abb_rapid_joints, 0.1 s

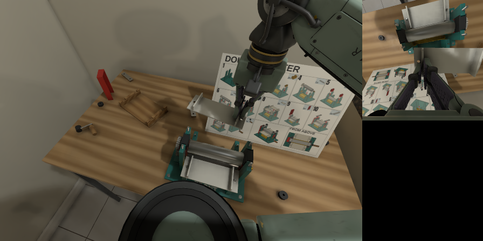R joints 95 108 -58 123 -56 105 -116, 513 -150 1030, -1 0 -100, 45 90 -1, 3. Torso joints 618. Base. Head 2 52. Camera 231 2 1340, 62 2 -79, 3 -100 0
MoveAbsJ [95.0,108.2,-57.8,123.2,-56.1,105.1,-115.6], vmax, fine, tool0;
g_MoveTo 3.1;
Set_torso [617.6];
Set_base [0.0,0.0,0.0];
Set_head [1.6,52.0];

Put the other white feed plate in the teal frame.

MoveAbsJ [99.2,107.3,-59.7,126.3,-57.1,102.4,-126.1], vmax, fine, tool0;
g_MoveTo 0.0;
Set_base [0.0,-0.1,0.0];
